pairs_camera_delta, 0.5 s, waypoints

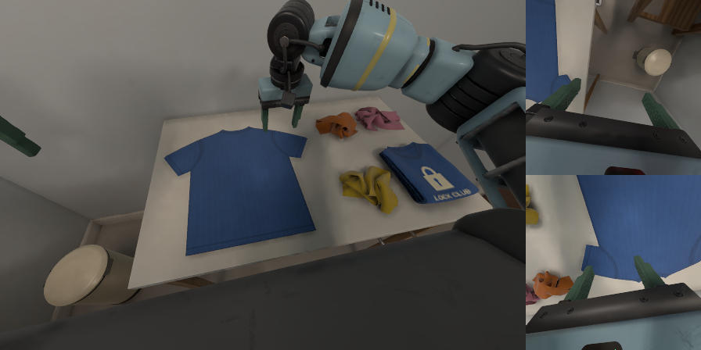R 47 -138 478, -1 53 85, -98 16 -11, 72. L -438 -35 276, 0 58 81, -98 16 -12, 110. Base. Head -11 54. Camera 1281, 0 -58 -81

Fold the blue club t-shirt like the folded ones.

R: position x=+49 y=-10 z=+92 rotation rx=+3.3 ry=-0.3 rz=+0.1 grip=-18 | L: position x=+0 y=+0 z=+0 | base forward=+0 left=+0 turn_left=+0.0
